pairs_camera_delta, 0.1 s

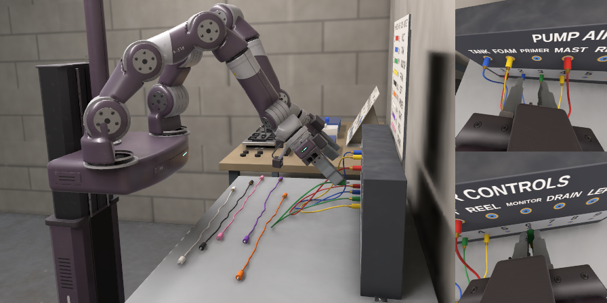R 273 67 1216, 68 72 -10, -27 12 -95, 12. L 306 0 1399, 76 62 19, -23 53 -81, 29. Base. Camera 510, -3 -98 -21

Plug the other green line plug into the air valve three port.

R: position x=+8 y=-2 z=-1 grip=-12 | L: position x=+0 y=+0 z=+0 rotation rx=+0.1 ry=+0.0 rz=-0.1 | base forward=+0 left=+0 turn_left=+0.0
